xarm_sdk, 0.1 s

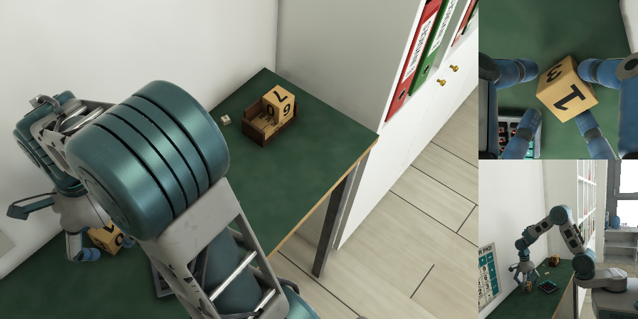R 569 25 50, 0 0 -100, 25 -97 0, 63, tips 0 -41 158, 41 0 157, 0 41 158, -40 0 158. Camera 145 165 765, 37 -45 -81, -79 -61 -3
arm.set_servo_cartesian([569.4, 25.0, 50.2, -179.9, 0.2, 14.5])
arm.set_gripper_position(333)
arm.move_thumb(0.0, -41.1, 157.6)
arm.move_index(40.7, 0.0, 157.4)
arm.move_middle(0.0, 40.8, 157.5)
arm.move_ring(-40.4, 0.0, 157.6)

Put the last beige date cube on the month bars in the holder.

arm.set_servo_cartesian([570.1, 24.9, 50.1, -179.9, 0.2, 14.0])
arm.move_thumb(0.0, -41.3, 157.6)
arm.move_index(40.8, 0.0, 157.4)
arm.move_middle(0.0, 40.7, 157.5)
arm.move_ring(-40.6, 0.0, 157.6)
